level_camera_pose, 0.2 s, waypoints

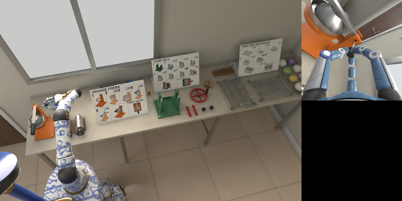R -780 1413 930, -93 31 -19, -31 -41 86, 16, tips 0 -16 146, 13 7 146, -14 8 146. Base. Camera 1621, 0 83 57, 100 0 0
R305853482407531481469459586016t500500500i500500500m500500500 B500500500

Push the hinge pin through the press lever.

R303853482407531481469459586000t498522487i485488490m523480482
